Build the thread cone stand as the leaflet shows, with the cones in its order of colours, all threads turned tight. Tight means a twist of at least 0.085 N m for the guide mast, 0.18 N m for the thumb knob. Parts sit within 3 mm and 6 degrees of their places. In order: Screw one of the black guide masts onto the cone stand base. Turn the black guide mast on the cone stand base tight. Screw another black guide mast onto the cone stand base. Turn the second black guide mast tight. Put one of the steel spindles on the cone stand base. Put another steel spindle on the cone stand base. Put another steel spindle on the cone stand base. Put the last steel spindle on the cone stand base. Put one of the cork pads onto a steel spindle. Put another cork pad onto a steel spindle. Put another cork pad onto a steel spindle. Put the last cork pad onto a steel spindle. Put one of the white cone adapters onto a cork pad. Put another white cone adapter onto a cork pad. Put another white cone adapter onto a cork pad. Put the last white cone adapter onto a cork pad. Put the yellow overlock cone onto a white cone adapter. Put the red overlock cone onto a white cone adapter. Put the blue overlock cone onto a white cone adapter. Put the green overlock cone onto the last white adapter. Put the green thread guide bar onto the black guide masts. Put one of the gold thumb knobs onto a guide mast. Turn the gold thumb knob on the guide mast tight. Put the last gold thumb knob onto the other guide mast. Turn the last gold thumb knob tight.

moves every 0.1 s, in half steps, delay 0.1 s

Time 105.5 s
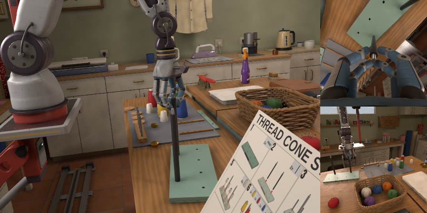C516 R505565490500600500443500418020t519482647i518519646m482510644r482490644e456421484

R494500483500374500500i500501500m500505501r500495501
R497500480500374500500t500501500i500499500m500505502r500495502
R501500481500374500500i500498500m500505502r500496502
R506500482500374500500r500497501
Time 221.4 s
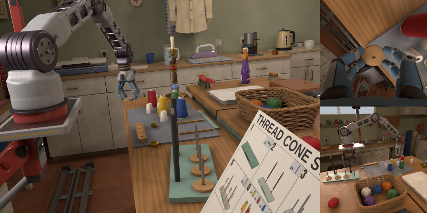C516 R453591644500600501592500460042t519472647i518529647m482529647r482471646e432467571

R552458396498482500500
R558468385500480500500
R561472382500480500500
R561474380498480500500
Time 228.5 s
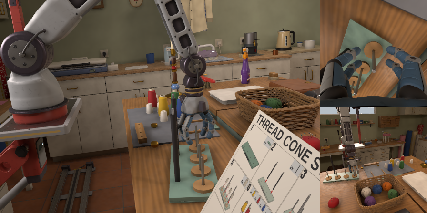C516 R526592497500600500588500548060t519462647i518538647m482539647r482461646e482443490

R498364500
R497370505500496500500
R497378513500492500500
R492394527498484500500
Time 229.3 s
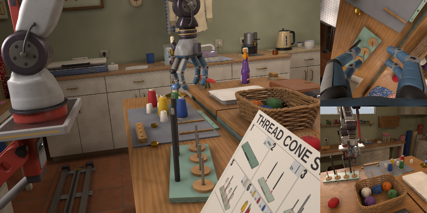C516 R523550507500600500575500566060t519462647i518538647m482538647r482461646e456422492

R468510611500430500500
R467526622500424502500
R464534627500422500500
R462540629500420500500
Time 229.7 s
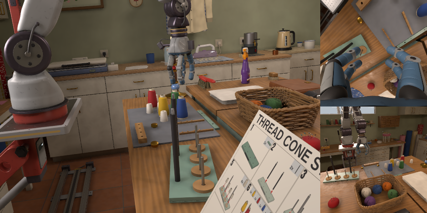C516 R517552530500600500535500594060t519462647i518538647m482538647r482461646e455424504

R462542627500420500500
R464546627502420501500
R463552625502420501500
R465556622502418500500
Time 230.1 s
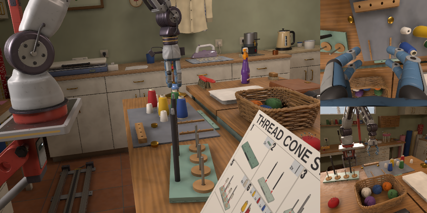C516 R509561555500600500480500598060t519462647i518538647m482538647r482461646e457431519

R466562620500418500500
R469568613500422500500
R470576602500430500500
R475582581502442500500
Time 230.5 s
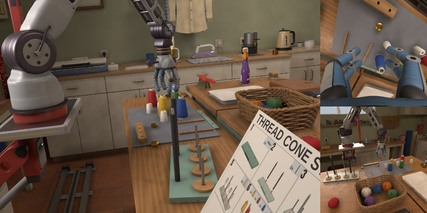C516 R502574579500600499431501572060t519462647i518538647m482538647r482461646e458442536

R482584560502458500500
R490574533502476500500
R496558516502488500500
R499534504
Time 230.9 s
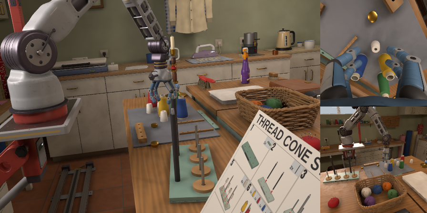C516 R499590589500600500415500552060t519462647i518538647m482538647r482461646e461453546

R500516502
R500504500
hold
hold
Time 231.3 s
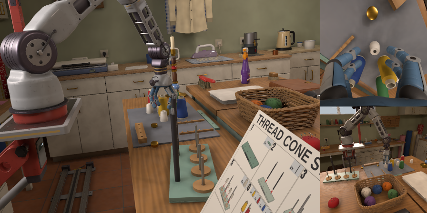C516 R499593590500600500414500551060t519462647i518538647m482538647r482461646e462455546

hold
R498506499t500502500i500498500m500498500r500502500
R496514499t500505500i500495500m500495500r500505500
R494534500t500508500i500492500m500492500r500508500
R496552499t500510500i500489500m500489500r500511500
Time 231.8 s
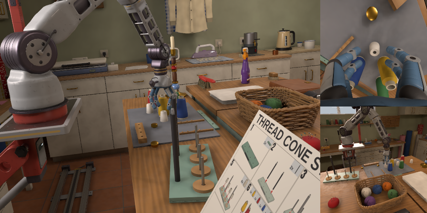C516 R498596589500600500414500551051t519467647i518534647m482534647r482466647e462457547

R498560499t500505500i500495500m500495500r500505500
R498552499t500504500i500495500m500495500r500505500
R500534500500500500500t500503499i500496499m500496499r500504499
R500518502t500507498i500491498m500491498r500509498
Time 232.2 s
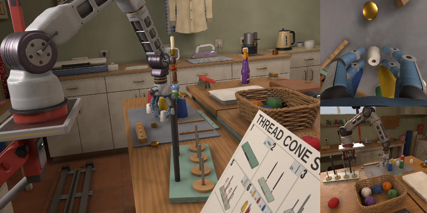C516 R498606589500600500414500551038t519473647i518527647m482527647r482472647e465464550

Rt500501500i500499500m500499500r500502500
Rr500499501
hold
hold
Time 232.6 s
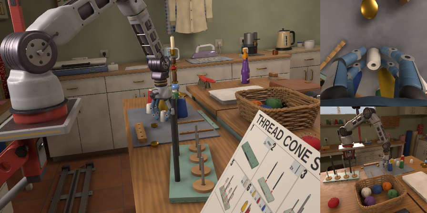C516 R498607589500600500414500551034t519475646i518525646m482525646r482475647e465464551

Rt500501500i500499500m500499500r500501500
Rt500505500i500495500m500495500r500505500
hold
Rt500504500i500495500m500495500r500505500
Rt500504500i500495500m500495500r500505500
Rt500504500i500495500m500495500r500505500
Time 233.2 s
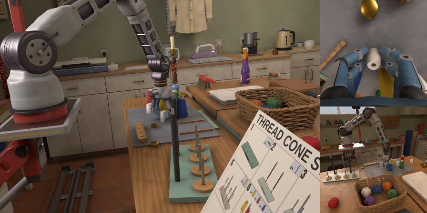C516 R498607589500600500414500551022t519481646i518519646m482519646r482481647e465464551

Rt500504500i500495500m500495500r500505500
Rt500504500i500495500m500495500r500505500
Rt500504500i500495500m500495500r500505500
Rt500504500i500495500m500495500r500502500
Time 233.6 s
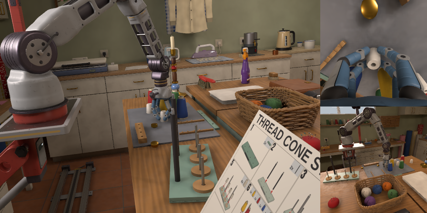C516 R498607589500600500414500551012t519486647i518514647m482514647r482486647e465464551

Rt500501500i500497499m500497499r500504499
Rt500504497i500492496m500492496r500509496
Rt500508496i500488494m500488494r500514494
Rt499509496i500488495m500488495
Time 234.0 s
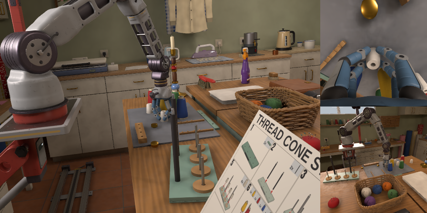C516 R498607589500600500414500551009t519487646i518512646m482511646r482487646e465464551

hold
R500496500
R500488500t500507497
R500468500
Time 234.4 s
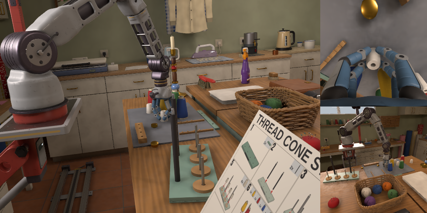C516 R498606589500600500414500551008t519488646i518512646m482512646r482488646e465464550

R501448498
R504422491
R508408482
R517410463
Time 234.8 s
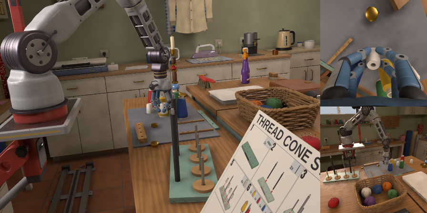C516 R499590587501600501414500551008t519488646i518512646m482511646r482488646e462453545

R529424441498502500500
R541446416498504500500
R547462400500504500500
R554476387500504500500
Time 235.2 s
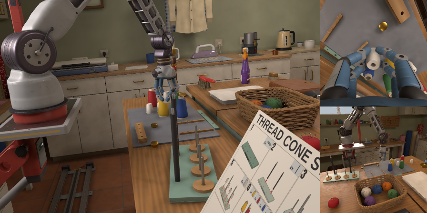C516 R506580573500600500415500553008t519488646i518512646m482511646r482488646e463443533

R555480383500504500500
R556484379498504500500
R556484379498504500500
R556484379498504500500
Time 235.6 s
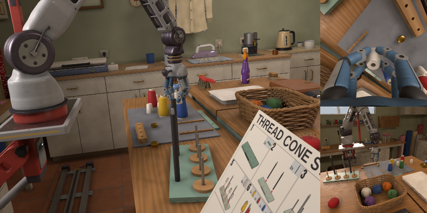C516 R519576546500600500417500555008t519488646i518512646m482511646r482488646e468439518

R556484379500504500500
R554484377500504500500
R549486376498504500500
R541488376498504499500
